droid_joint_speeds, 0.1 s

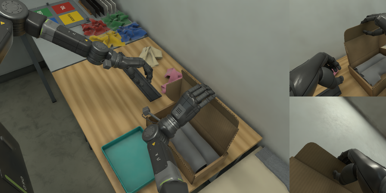R joints 71 17 -101 79 -50 -80 118, 649 -29 266, 99 0 -16, 16 0 99, 21, tips 16 36 122, 21 75 125, 4 69 125, -13 75 122, -27 82 109. L joints 104 56 -128 100 17 -7 106, 558 203 184, 23 -46 -86, -92 18 -35, 19, tips 15 -30 124, 21 -64 126, 4 -65 125, -12 -65 122, -27 -67 109. Torso joints 378. Base. Camera 204 -342 841, 36 55 -76, 84 -54 0

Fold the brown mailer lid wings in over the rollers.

[0.01, 0.06, 0.09, 0.23, 0.31, 0.01, -0.30, 0.78, 0.002, -0.028, 0.007, 0.000, 0.013, 0.010, 0.000, 0.011, 0.010, 0.000, 0.000, 0.000, 0.000, 0.000, 0.000, 0.00, 0.00, 0.00, 0.00, 0.00, 0.00, 0.00, 0.80, 0.000, 0.000, 0.000, 0.000, 0.000, 0.000, 0.000, 0.000, 0.000, 0.000, 0.000, 0.000, 0.000, 0.000, 0.000, 0.000, 0.000, 0.000, 0.00]
